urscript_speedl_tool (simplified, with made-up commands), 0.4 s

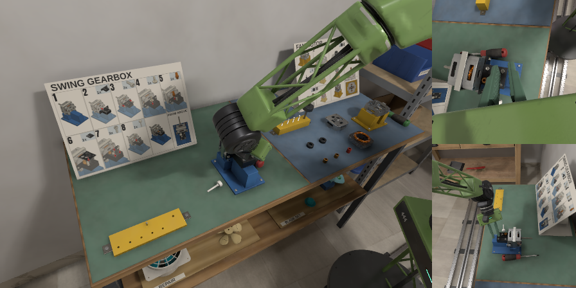R 168 548 580, 39 76 51, 78 2 -62, 17. Base. Camera 680, 5 67 74, 100 -8 0

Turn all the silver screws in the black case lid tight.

speedl(in_tool([-0.016, -0.008, 0.029, -0.39, -1.31, 0.87]), a=5)
rq_move(213)
set_base([0.000, 0.000, 0.000])
